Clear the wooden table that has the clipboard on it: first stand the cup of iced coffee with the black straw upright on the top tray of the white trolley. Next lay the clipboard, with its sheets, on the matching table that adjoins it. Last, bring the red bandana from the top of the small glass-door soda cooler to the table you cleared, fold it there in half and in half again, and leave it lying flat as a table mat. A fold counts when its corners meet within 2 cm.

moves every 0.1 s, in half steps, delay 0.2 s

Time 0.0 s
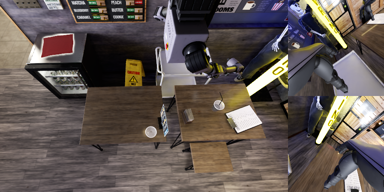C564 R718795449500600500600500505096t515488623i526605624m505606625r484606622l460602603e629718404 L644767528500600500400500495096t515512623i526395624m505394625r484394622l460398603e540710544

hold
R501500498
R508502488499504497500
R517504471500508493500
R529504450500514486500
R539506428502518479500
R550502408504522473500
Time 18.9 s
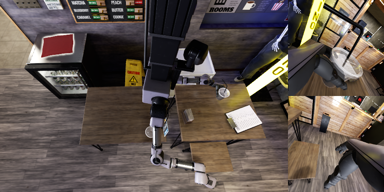C564 R646836238510598516594497465096t515488623i526605624m505606625r484606622l460602603e545791267 L700824421536537414408499461077t515506625i524414625m505416625r486418622l465420609e578814452

B517512582
B518513585
B518513583
B518513584
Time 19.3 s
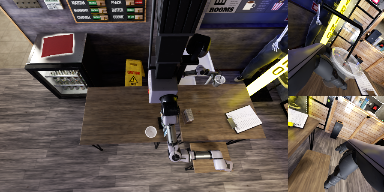C564 R683836271506598518599497487096t515488623i526605624m505606625r484606622l460602603e579791276 L696824461554537424419499442077t515507625i524414625m505416625r486418622l465420609e569814464

B517512581
B515511576
B514510572
B514509566
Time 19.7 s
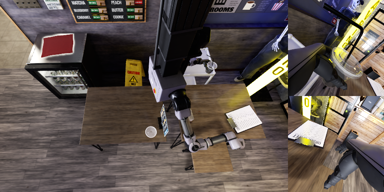C564 R714836314501598519599497510096t515488623i526605624m505606625r484606622l460602603e611791294 L682824501570537439434500424077t515506625i524414625m505416625r486418622l465420609e558814475

B512508557
B511507548
B508506538
B506504528
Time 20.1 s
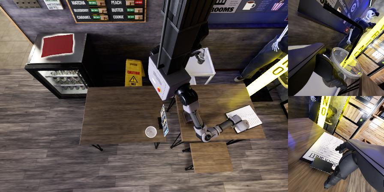C564 R730836350498598519596497528096t515488623i526605624m505606625r484606622l460602603e631791311 L664824529580537453449500414077t515506625i524414625m505416625r486418622l465420609e548814480

B503502516
hold
hold
hold
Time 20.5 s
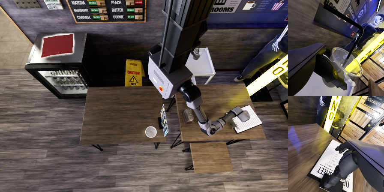C564 R734836365496598519594497535096t515488623i526605624m505606625r484606622l460602603e637791318 L656824539583537458455500411077t515507625i524414625m505416625r486418622l465420609e545814482

hold
hold
hold
hold
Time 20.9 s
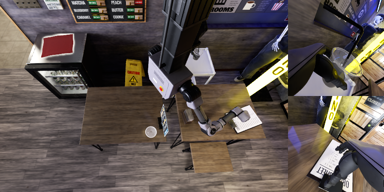C564 R734836364497598519594497535096t515488623i526605624m505606625r484606622l460602603e636791317 L656824539583537458455500411077t515507625i524414625m505416625r486418622l465420609e545814481

L506518509
L513540521
L520562531
L524574536
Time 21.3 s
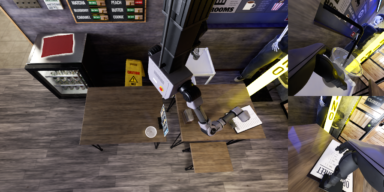C564 R734836364497598519594497535096t515488623i526605624m505606625r484606622l460602603e636791317 L657827540583537458455499411077t515507625i524414625m505416625r486419622l465420609e546814483

L523580535
L519580530
L509572518
L503566509
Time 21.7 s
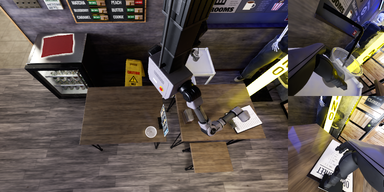C564 R734836365497598519594497535096t515488623i526605624m505606625r484606622l460602603e636791317 L662842546583536458455500411077t515507625i524414625m505416625r486419622l465420609e554809490

L501550503
L502538501
L502520501
hold
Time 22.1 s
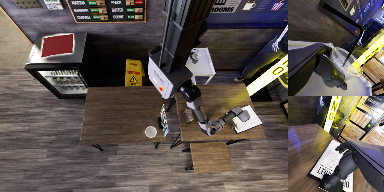C564 R734836364497598519594497535096t515488623i526605624m505606625r484606622l460602603e636791317 L663854548583537458455500411077t515507625i524414625m505416625r486419622l465420609e558806494

hold
L500500500
hold
hold
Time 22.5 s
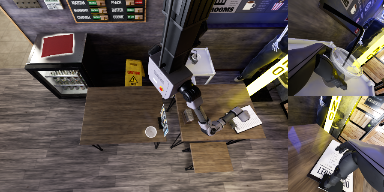C564 R734836364497598519594497535096t515488623i526605624m505606625r484606622l460602603e636791317 L663856548583537458455500411077t515507625i524414625m505416625r486419622l465420609e559805495

L500504500
L501508498
L502510501
L502508501
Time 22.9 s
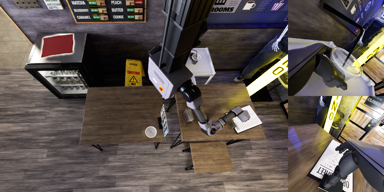C564 R734836364497598519594497535096t515488623i526605624m505606625r484606622l460602603e636791317 L663857548583537458455500411077t515507625i524414625m505416625r486419622l465420609e559805495

L499510502
L500510500
L500510500
L502508501
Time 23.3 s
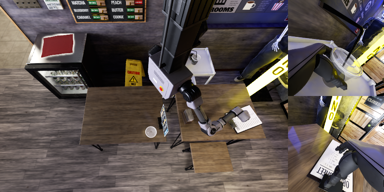C564 R734836364497598519594497535096t515488623i526605624m505606625r484606622l460602603e636791317 L663859548583537458455500411077t515507625i524414625m505416625r486419622l465420609e560803497

L500500500
L498498499t498491501m500502500
hold
hold
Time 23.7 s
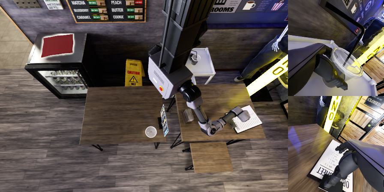C564 R734836365497598519594497535096t515488623i526605624m505606625r484606622l460602603e636791317 L663859548583537458455500411077t515507625i524414625m505416625r486419622l465420609e561803497

hold
Lt501492502m500503500
Lt501493502i500504500
Lt500497501i500502500m500501500r500501500
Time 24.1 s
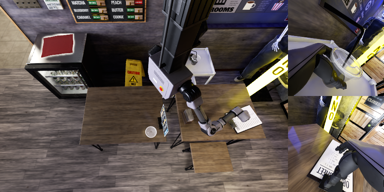C564 R734836365497598519594497535096t515488623i526605624m505606625r484606622l460602603e636791317 L663859548583537458455500411075t514505624i524415625m505416625r486419622l465420609e561803497

Lt500499500i500501500m500499500r500499500
Lt500499500i500499500l500499500
Lt500499500m500499500r500499500
Lt500501500i500499500m500499500r500499500l500498500
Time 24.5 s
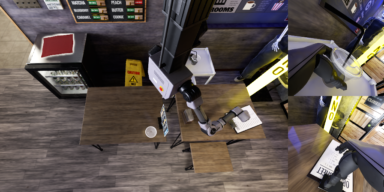C564 R734836365497598519594497535096t515488623i526605624m505606625r484606622l460602603e636791317 L663859548583537458455500411078t514507624i524414625m505415626r486418622l465420609e561803497

Li500498500m500498500r500498500l499497500
Lt500505499i501493500m500494500r499494500l499494500
Lt501505499i501487500m500487500r499487500l498490499
Li501485499m500482500r499485500l497487496
